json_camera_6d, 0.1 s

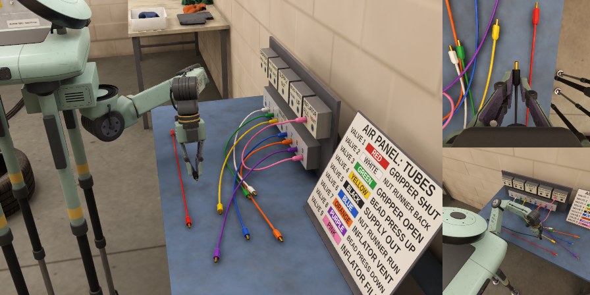R -82 65 1366, 8 95 30, -98 14 -17, 14. Base. Camera 800, -4 -87 -49
{"arm": {"position": [-0.082, 0.065, 1.366], "rotation": [0.204, 0.280, -0.938, -0.976, 0.137, -0.172], "gripper": 0.014}, "base": [0.000, 0.000, 0.000]}

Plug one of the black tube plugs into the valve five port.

{"arm": {"position": [-0.081, 0.017, 1.392], "rotation": [0.327, 0.258, -0.909, -0.939, 0.197, -0.282], "gripper": 0.000}, "base": [0.000, 0.000, 0.000]}
